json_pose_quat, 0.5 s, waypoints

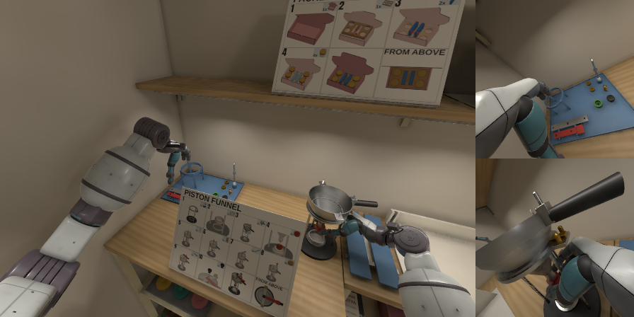R 648 -268 94, -4 88 -47, 100 4 0, 28, tips 22 34 153, 30 84 155, 5 80 154. L 780 331 228, 0 7 -100, -100 3 1, 119, tips 22 30 142, 30 -146 143, 5 -146 144. Base. Camera 139 9 695, 85 9 -52, 10 -99 0
{"right": {"position": [0.648, -0.268, 0.094], "rotation": [0.372, -0.595, -0.618, -0.356], "gripper": 0.028, "thumb": [0.022, 0.034, 0.153], "index": [0.030, 0.084, 0.155], "middle": [0.005, 0.080, 0.154]}, "left": {"position": [0.780, 0.331, 0.228], "rotation": [0.021, -0.696, 0.717, 0.025], "gripper": 0.119, "thumb": [0.022, 0.030, 0.142], "index": [0.030, -0.146, 0.143], "middle": [0.005, -0.146, 0.144]}, "base": [0.000, 0.000, 0.000]}

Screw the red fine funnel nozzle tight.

{"right": {"position": [0.647, -0.268, 0.094], "gripper": 0.039, "thumb": [0.022, 0.029, 0.153], "index": [0.030, 0.089, 0.154], "middle": [0.005, 0.086, 0.154]}, "left": {"position": [0.780, 0.331, 0.227], "thumb": [0.021, 0.030, 0.141]}}
